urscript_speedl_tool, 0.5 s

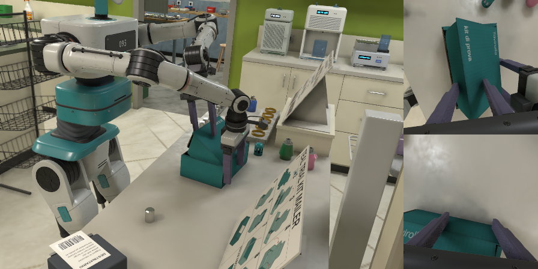R 151 572 1086, 8 99 15, -44 17 -88, 100. L 47 470 1162, 21 97 -10, 87 -23 -43, 56. Base. Camera 1415, 3 38 92, 100 -8 0

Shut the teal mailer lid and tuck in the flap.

speedl(in_tool([0.000, 0.000, 0.000, 0.00, 0.00, 0.00]), a=5) # right
rq_move(55) # right
speedl(in_tool([-0.001, -0.001, 0.011, -0.04, -0.01, 0.02]), a=5) # left
rq_move(144) # left
set_base([0.000, 0.000, 0.000])
